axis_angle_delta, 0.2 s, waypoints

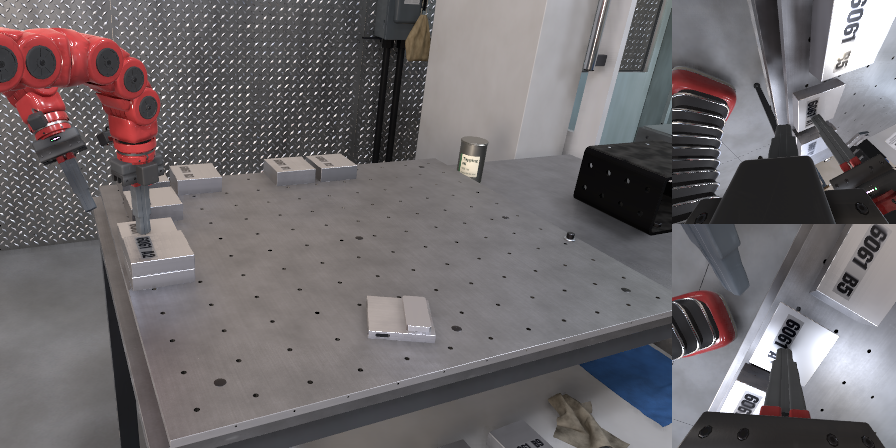R 667 -96 41, 5 1 -100, 93 -35 5, 0. L 647 7 72, -14 -57 -81, 67 -66 34, 0. Camera -163 -741 525, 87 28 -41, 34 -94 7

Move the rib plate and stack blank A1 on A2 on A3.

right position: 2.3 -1.9 1.2; rotation: 0.54 -0.07 -0.84 9.3; gripper: 0.1
left position: -0.1 -0.2 0.0
